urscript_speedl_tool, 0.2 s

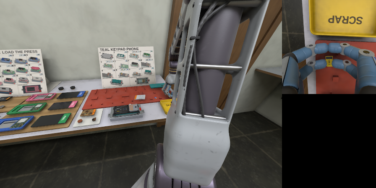R 199 351 497, 3 99 -17, -97 -1 -23, 0, tips 18 -8 130, 18 5 130, -18 13 131, -18 -13 131. Base. Head -41 34. Camera 368, 0 56 83, 100 0 0

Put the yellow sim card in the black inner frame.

speedl(in_tool([0.006, 0.005, -0.040, 0.00, 0.00, 0.00]), a=5)
rq_move(255)
set_thumb([0.000, 0.000, 0.000])
set_index([0.000, 0.000, 0.000])
set_middle([0.000, 0.000, 0.000])
set_ring([0.000, 0.000, 0.000])
set_base([0.000, 0.000, 0.00])
set_head([0.00, 0.00])
